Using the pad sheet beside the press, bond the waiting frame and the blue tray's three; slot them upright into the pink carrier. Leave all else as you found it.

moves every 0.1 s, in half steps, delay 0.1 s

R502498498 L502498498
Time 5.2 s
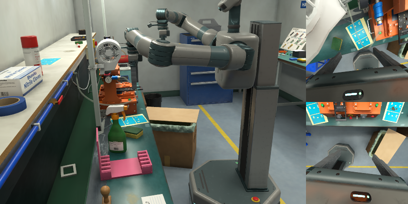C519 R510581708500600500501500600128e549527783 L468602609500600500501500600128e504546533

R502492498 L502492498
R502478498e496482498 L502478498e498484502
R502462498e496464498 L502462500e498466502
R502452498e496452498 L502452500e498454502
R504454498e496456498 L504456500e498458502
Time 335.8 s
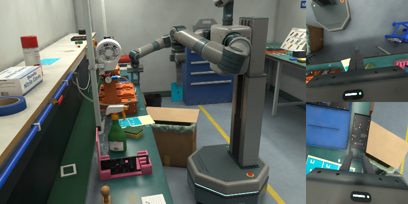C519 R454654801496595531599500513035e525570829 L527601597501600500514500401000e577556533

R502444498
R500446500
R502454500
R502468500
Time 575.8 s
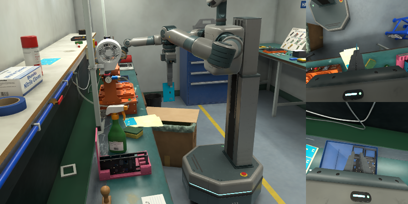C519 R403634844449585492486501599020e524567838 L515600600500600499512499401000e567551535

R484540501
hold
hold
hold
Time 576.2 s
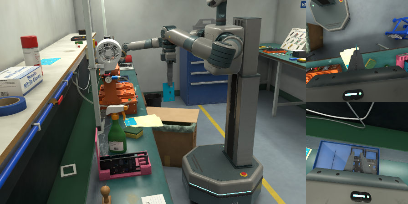C519 R400641845448585493486500599020e518572833 L515600600500600499512499401000e567551535

hold
hold
hold
R502498496
R504496494
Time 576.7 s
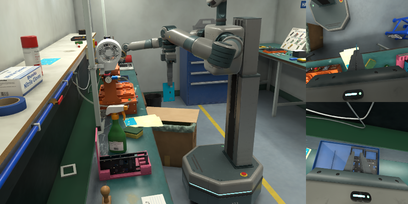C519 R400641845448585493486500599020e518572833 L515600600500600499512499401000e567551535

hold
hold
hold
R494512500
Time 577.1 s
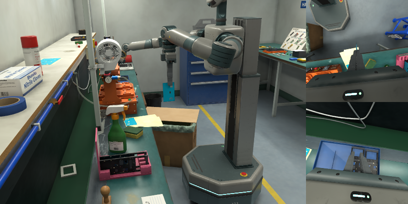C519 R400641844448585493486500599020e519572833 L515600600500600499512499401000e567551535

R484528499498500502500
R476546500
R472554498
R478548499
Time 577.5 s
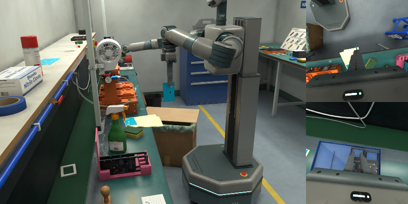C519 R398645844447585492486500599020e515575830 L515600600500600499512499401000e567551535

R490540499
R498530500
R502524500
R502516498
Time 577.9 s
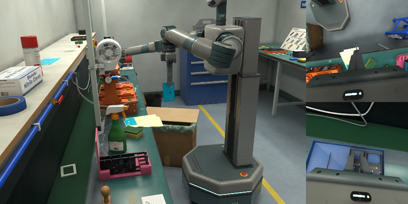C519 R395652844447585492486501599020e510579823 L515600600500600499512499401000e567551535

R502508498500500500522
hold
hold
hold
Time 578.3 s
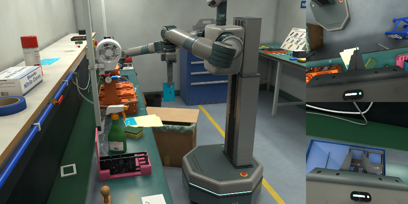C519 R395654844447584492486501599035e509580821 L515600599500600499512499401000e567551535

hold
hold
hold
hold
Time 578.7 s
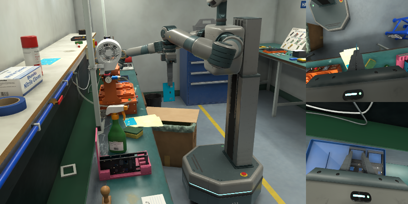C519 R395654844447584492486501599035e509580821 L515600599500600499512499401000e567551535

hold
hold
hold
hold
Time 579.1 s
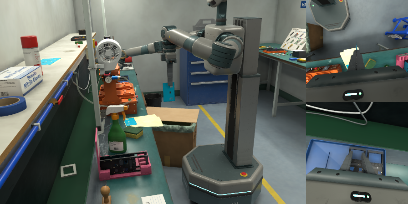C519 R395654844447584492486501599035e509580821 L515600599500600499512499401000e567551535

hold
hold
hold
hold
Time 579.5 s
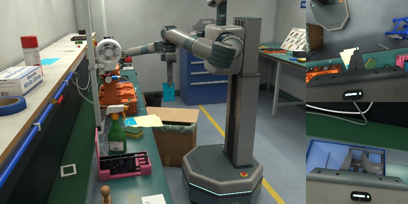C519 R395654844447584492486501599035e509580821 L515600599500600499512499401000e567551535

hold
hold
hold
hold
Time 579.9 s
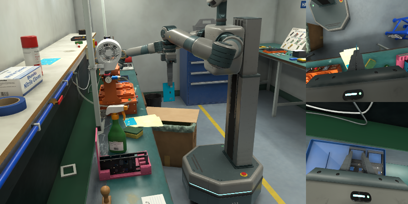C519 R395654844447584492486501599035e509580821 L515600599500600499512499401000e567551535

hold
hold
hold
hold
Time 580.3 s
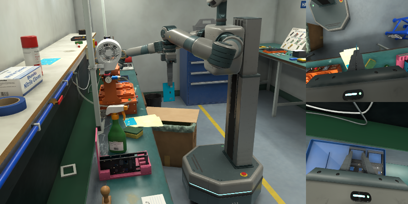C519 R395654844447584492486501599035e509580821 L515600599500600499512499401000e567551535

hold
hold
hold
hold
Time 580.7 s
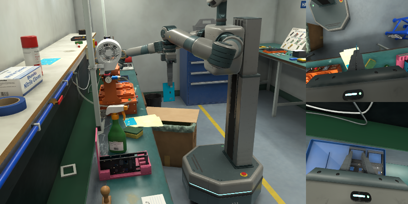C519 R395654844447584492486501599035e509580821 L515600599500600499512499401000e567551535

hold
hold
hold
hold
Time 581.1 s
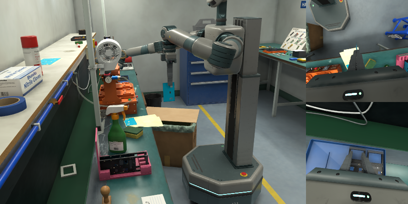C519 R395654844447584492486501599035e509580821 L515600599500600499512499401000e567551535

hold
hold
hold
hold
